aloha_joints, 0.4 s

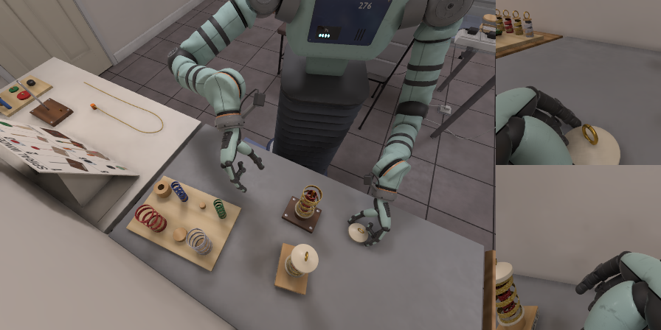R joints 38 56 -24 115 61 -73 113, 551 -191 239, 31 64 -70, 90 -44 0, 38, tips 12 5 105, 13 74 105, 5 37 62. L joints 22 14 -20 90 14 -56 97, 569 129 14, 39 -57 -72, -82 -57 0, 40, tips 13 -3 105, 13 -74 105, 5 -37 63. Torso joints 269. Camera 784 -149 681, -51 -11 -85, -16 99 -3
[0.383, 0.248, -0.351, 1.564, 0.240, -0.971, 1.695, 0.49, 0.013, -0.003, 0.105, 0.013, -0.074, 0.105, 0.005, -0.037, 0.063, 0.666, 0.979, -0.418, 2.014, 1.062, -1.266, 1.977, 0.47, 0.012, 0.005, 0.105, 0.013, 0.074, 0.105, 0.005, 0.037, 0.062, 0.269]

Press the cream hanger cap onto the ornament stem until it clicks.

[0.383, 0.249, -0.351, 1.564, 0.240, -0.971, 1.695, 0.23, 0.013, -0.017, 0.104, 0.013, -0.058, 0.104, 0.005, -0.037, 0.060, 0.666, 0.978, -0.418, 2.015, 1.062, -1.267, 1.978, 0.47, 0.012, 0.005, 0.105, 0.013, 0.073, 0.105, 0.005, 0.037, 0.062, 0.269]
